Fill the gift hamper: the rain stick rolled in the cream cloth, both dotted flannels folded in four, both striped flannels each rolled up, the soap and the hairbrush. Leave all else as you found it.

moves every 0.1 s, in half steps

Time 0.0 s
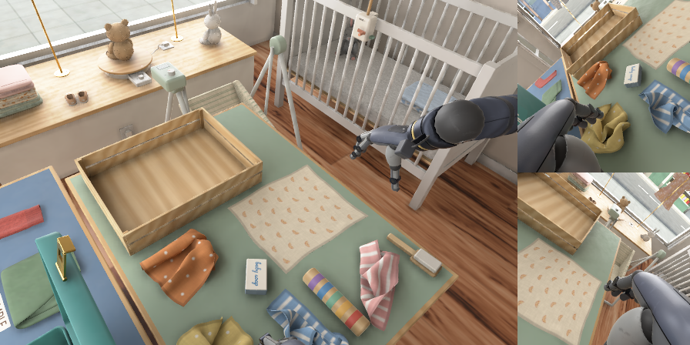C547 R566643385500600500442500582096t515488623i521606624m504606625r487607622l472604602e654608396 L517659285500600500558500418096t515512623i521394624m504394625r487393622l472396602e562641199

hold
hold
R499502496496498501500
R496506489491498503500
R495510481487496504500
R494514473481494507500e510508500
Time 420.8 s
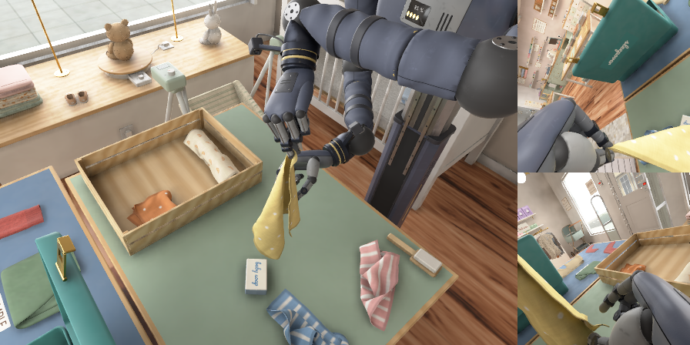C547 R520661383460541418409491540017t515524624i515569626m506543574r490540566l479539560e575640491 L516612366531591472555507583000t513460625i517448626m506455563r490457556l478459551e571559343

Ri500494499
Rt500504500i500495500
Rt500504500i500497500
Ri500496500
Rt500503500i500495500
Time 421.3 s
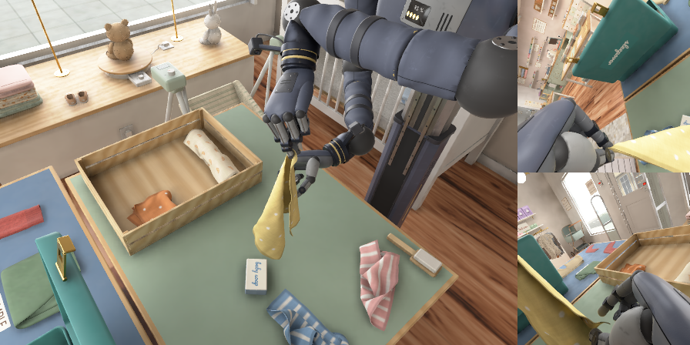C547 R520661383460541418409491540007t515530624i516562625m506543574r490540566l479539560e575640491 L516612366531591472555507583000t513460625i517448626m506455563r490457556l478459551e571559343

Rt500503500
Rt500504500i501496500
Ri501495500
Rt500504500
Rt499504500i500495500
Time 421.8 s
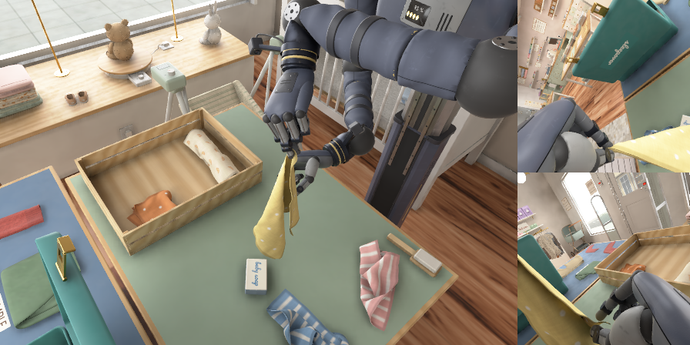C547 R520661383460541418409491540000t515535624i517555626m506543574r490540566l479539560e575640491 L516612366531591472555507583000t513460625i517448626m506455563r490457556l478459551e571559343

Ri500495500
Rt500504500i501495499
Rt500504500i501494498
Rt500506500
Rt501508498i501494498
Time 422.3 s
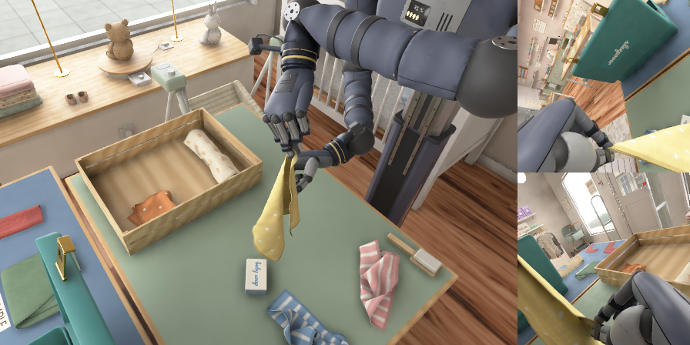C547 R520661383460541418409491540000t515536625i517550625m506543574r490540566l479539560e575640491 L516612366531591472555507583000t513460625i517448626m506455563r490457556l478459551e571559343

Rt501516495i502487495m500500498r500500498l500501498
Rt502522492i503481492m500500497r500500497l501500497
Rt503523491i504481491m500500497l501501497
Rm500500497r500500497l501501497
Rt503522492m500500497r500500497
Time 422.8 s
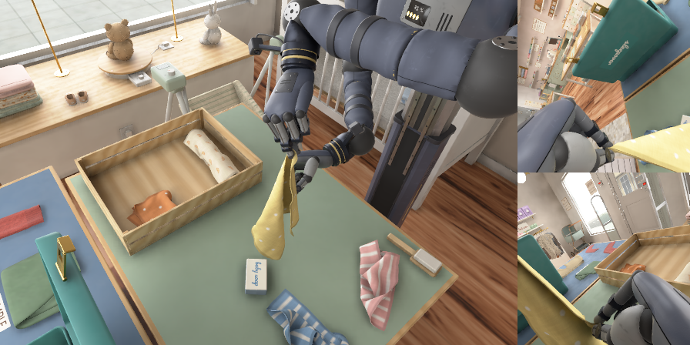C547 R520661383460541418409491540000t513537625i517549625m506543571r490540563l479540556e575640491 L516612366531591472555507583000t513460625i517448626m506455563r490457556l478459551e571559343

Rm500500497l500500498
Rm500500497r500500497l500500498
Rm500500497l500500498
Rm500500497r500501497l500501498
Rm500500497l500501498
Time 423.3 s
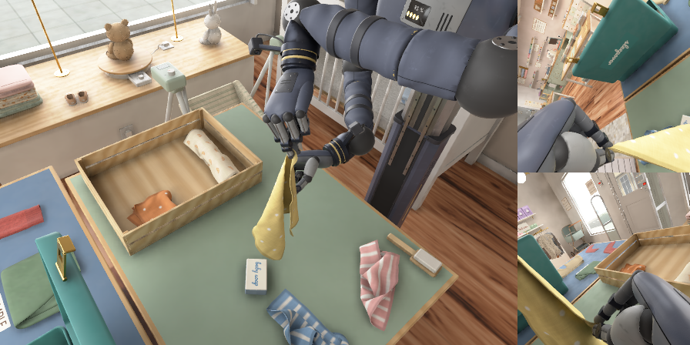C547 R520661383460541418409491540000t513538625i517549625m507544566r490541558l479541553e575640491 L516612366531591472555507583000t513460625i517448626m506455563r490457556l478459551e571559343

hold
Rm500501498r499501499l500501499
hold
Rm500501499
Rr500501499
hold
Rr500501499
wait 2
R498498502504498503500 L500500498502502502500
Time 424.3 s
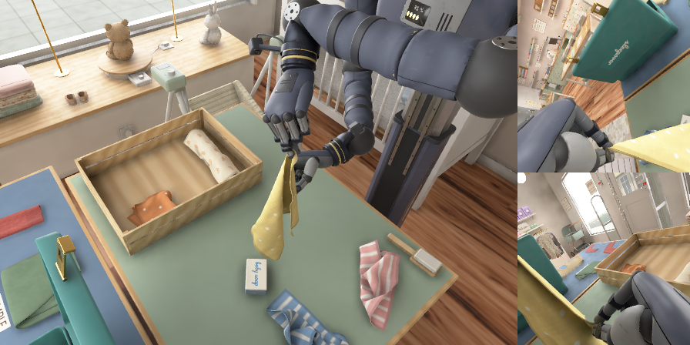C547 R520661383460541418409491540000t513538625i517549625m507545563r490543556l478542551e575640491 L516612366531591472555507583000t513460625i517448626m506455563r490457556l478459551e571559343

R493496505508494503500e495500503 L503500496502504502500e508488491
R489494508512490502500e468502519 L505502495504506503500e512486488
R486492510516488503500e447504526 L505502493503508505500
R482488511517486505500e434502530 L506504489503510507500
R482486511519482505500e434500530 L508504489505512507500
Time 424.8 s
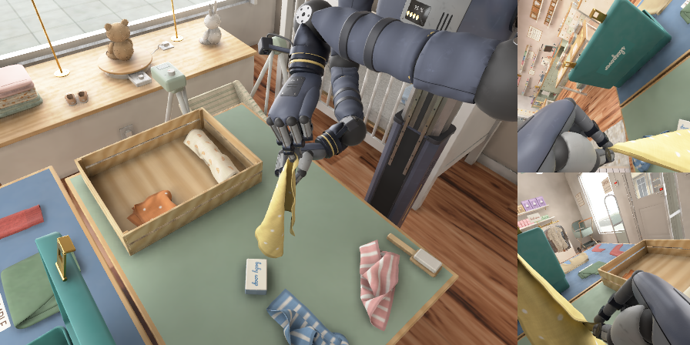C547 R516659386466550420406483529000t513538625i517549625m507545563r490543556l478542551e565641495 L517613364525593473561507579000t513460625i517448626m506455563r490457556l478459551e575557339

R480486513521482506500e443496529 L510504487505512507500
R480486513523482506500 L510506487505512507500
R480482513523482506500e472494520 L510508487505510507500
R480482513521482506500 L510508487505510507500
R479482515521484506500 L510508487505512507500
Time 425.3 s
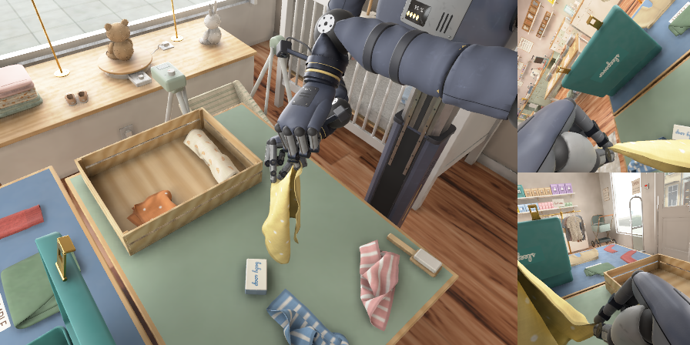C547 R512656389475563426404474511000t512538625i517549625m507545563r490543556l478542551e554639502 L519615361517595475568507573000t513460625i517448626m506455563r490457556l478459551e582558332

R478480513521484506500 L510510489505512507500
R478480511521482506500 L510512489505512507500
R478480511522482504500 L510514489505512507500
R478478511522482504500 L510516489505512505500
R478476511521482506500 L510516489505512505500
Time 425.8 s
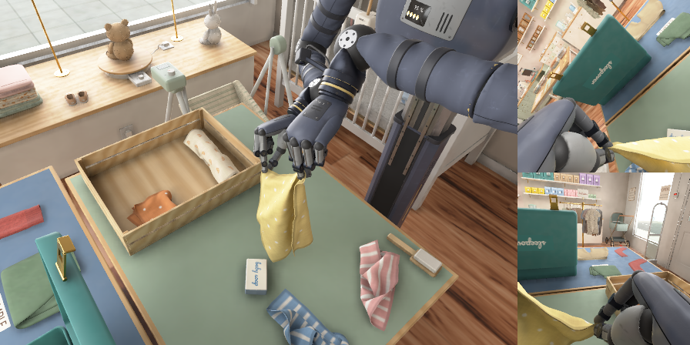C547 R506650393484577438406470487000t511539625i517549625m507545563r490543556l478542551e541636505 L521618358508597478576508565000t513460625i517448626m506455563r490457556l478459551e591560327

R480474511521482506500 L510516489505512507500
R480474509521484506500 L510516491505512507500
R481476507521484506500 L509516493505512507500
R481476505521482506500 L509518493505510507500
R481474503523482506500 L509518493505510507500
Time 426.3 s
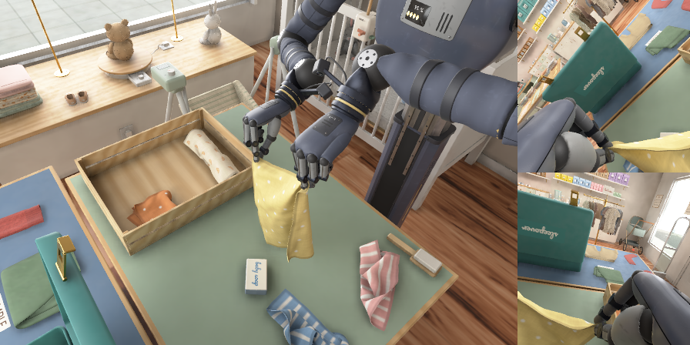C547 R500644395488587452411469467000t511539625i517549625m507545563r490543556l478542551e526631506 L523623356500598482581511557000t513460625i517449626m506455563r490457556l478459551e599563322

R483474503523482506500 L507518495505512507500
R483474503522484504500 L507518497505512507500
R485474504522484504500e447472487 L507518497505512507500
R486476502521482506500 L505516497505512507500
R486478500521482506500 L502516498505512507500
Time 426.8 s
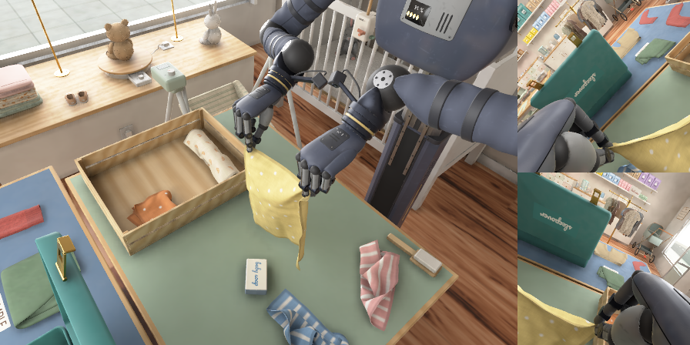C547 R496638396489594469419473447000t510539624i517548625m507545563r490543556l478542551e513624502 L524628355492599487587514548000t513460625i517449626m506455563r490457556l478459551e608567319

R486478500521482506500 L502516500505512507500e526506492
R488478500521484506500 L502514500505512507500e523504494
R488480498519484505500 L502512500505510507500
R490482498518486503500 L504512501505510507500
R494486499514490502500 L502510500503508505500
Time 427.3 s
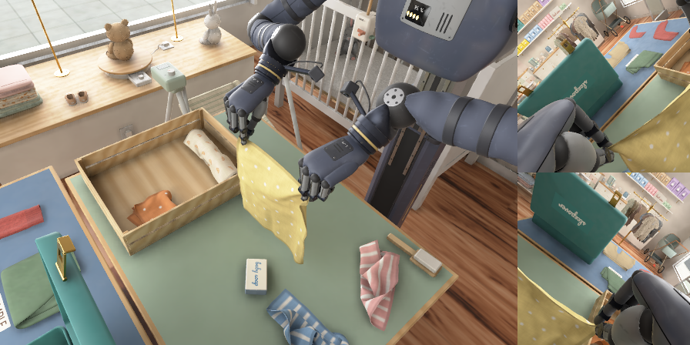C547 R493633397489598483428480433000t510540624i517548625m507545563r490543556l478542551e504618497 L525631356485599492590517541000t513460625i517449626m506455563r490457556l478459551e614569318

R496490499510492502500 L502506500502504502500
R498494500506496501500 L500502500502502502500
hold
hold
hold
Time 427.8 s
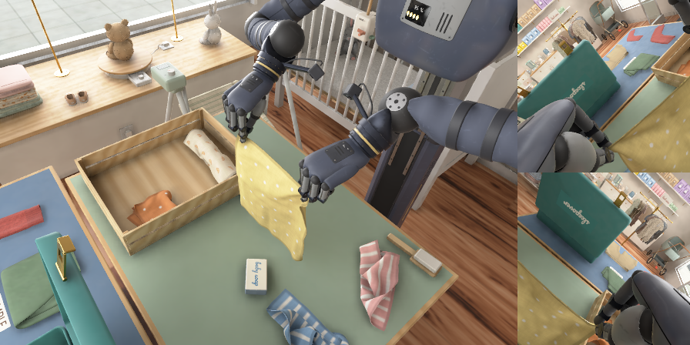C547 R493632397488599488431483430000t510540624i517548625m507545563r490543556l478542551e502617495 L525632356484598493590518539000t513460625i517449626m506455563r490457556l478459551e615570317

hold
hold
hold
hold
L500500500
hold
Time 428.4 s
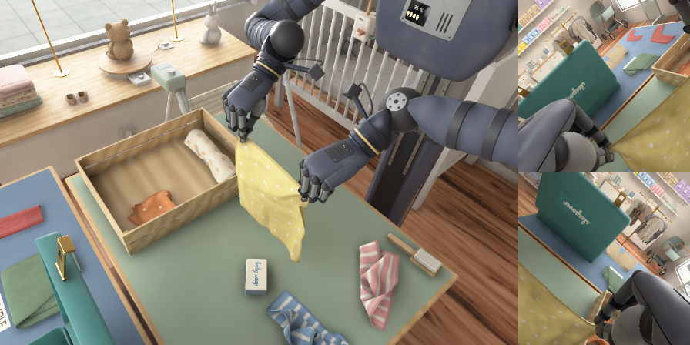C547 R493632397488599488431483430000t510540624i517548625m507545563r490543556l478542551e502617495 L525632356484598493590518539000t513460625i517449626m506455563r490457556l478459551e615570317

hold
hold
R500500500
hold
R500506500 L500506500
R500518500 L500518500
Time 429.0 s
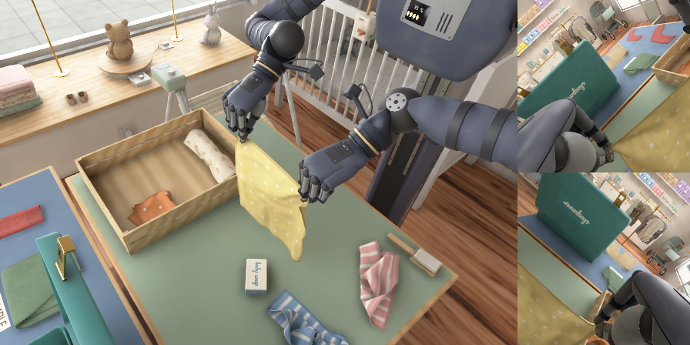C547 R493632397488599488431483430000t510540624i517548625m507545563r490543556l478542551e502617495 L525632356484598493590518539000t513460625i517449626m506455563r490457556l478459551e615570317

R500532500 L502532502
R502544502 L504544503
R503546505 L507546505e497524506
R507542507 L511542508
R518534515497500504500 L522534516498500502500
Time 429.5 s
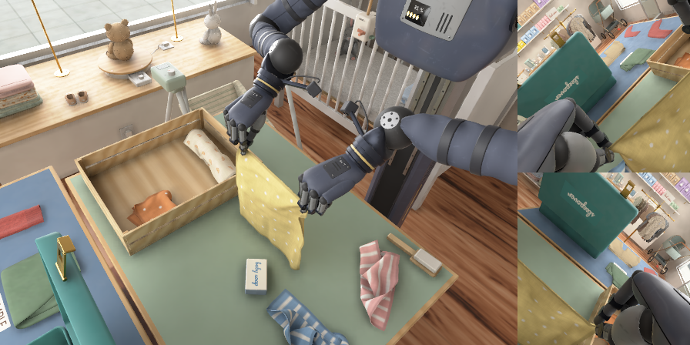C547 R493643397488599488431483430000t510540624i517548625m507545563r490543556l478542551e506619499 L526643357484598493590518539000t513460625i517449626m506455563r490457556l478459551e615576318

R534528526497500506500 L536528526495500505500
R549522536495500505500 L549522536495500507500
R552520539495500507500e527504547 L552520539495500507500e517530505
R550520539495500507500 L550520539495500505500e513528506
R547522536495500507500 L547522536495500505500e513532508
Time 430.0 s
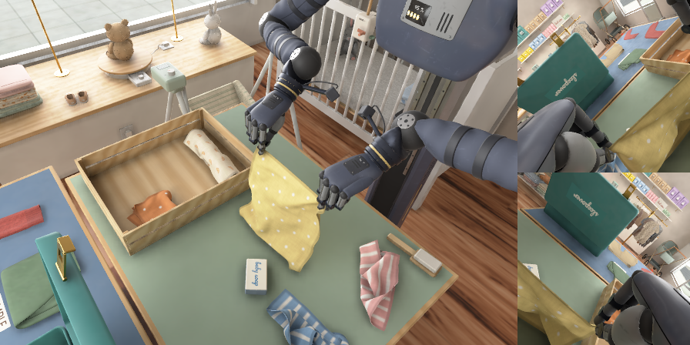C547 R505649406483597483432476431000t510540624i517548625m507545563r490543556l478542551e513621510 L537649365479597489589524538000t513460625i517449626m506455563r490457556l478459551e619584320

R545524536495500505500 L545524534495500507500e514536510
R545524534497500506500 L543524533495500507500e514538510
R545524534497500506500 L545524534497500506500e514538514
R545526532495500505500 L545528534497500506500e512538514
R543530531495500505500 L541530531495500505500e512538516
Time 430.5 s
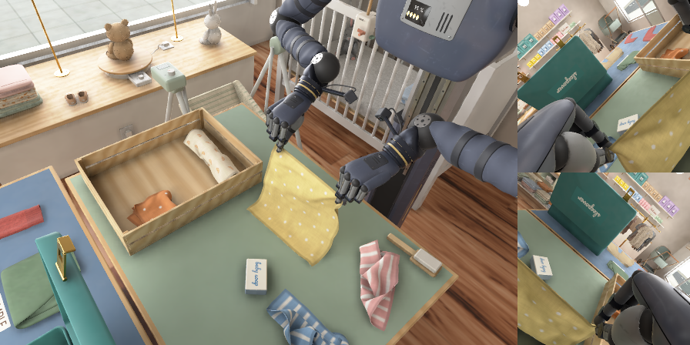C547 R515655414478595480433470432000t510540624i517548625m507545563r490543556l478542551e521622520 L548655374474595486588530537000t513460625i517449625m506455563r490457556l478459551e623594323

R541532531497500506500 L540532531495500505500e511538518
R539534533497500506500 L540532531497500506500e511538520
R540536531497500504500 L540534531497500504500e511538520
R540536531498500502500 L540536529498500502500e511536520
R538534529 L540536529e511532520
